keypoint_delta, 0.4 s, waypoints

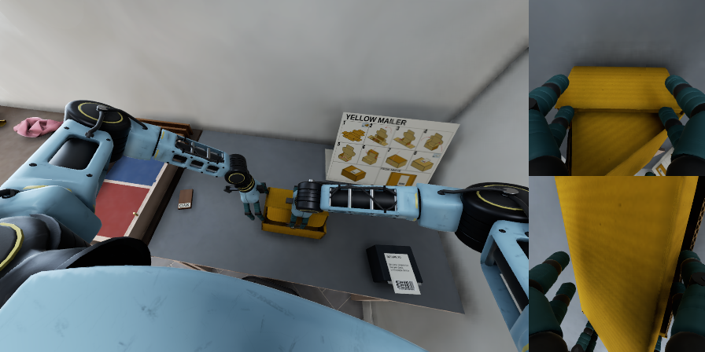R 123 629 279, 5 95 31, -15 32 -94, 105, tips 18 -54 131, 19 67 131, -19 67 131, -19 -54 131. L -18 659 304, 29 96 -5, 15 1 99, 93, tips 19 55 131, 19 -54 131, -19 -55 131, -19 54 131. Base. Camera 1550, 0 84 55, 100 0 0

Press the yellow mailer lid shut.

R503507515494525461497490488t500503501i500486503m500485503r500506502 L500508497499499508499501499t500501499i500500499m500501500r500497501 B500500500
